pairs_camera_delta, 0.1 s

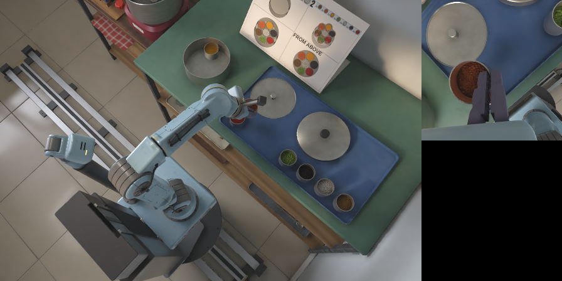R 137 -92 1119, 63 13 76, 23 91 -35, 3. Base. Camera 1166, -6 -33 -94

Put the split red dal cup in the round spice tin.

position x=-31 y=-45 z=+18 rotation rx=-0.4 ry=-2.1 rz=-6.1 grip=-3 | base forward=+0 left=+0 turn_left=+0.0
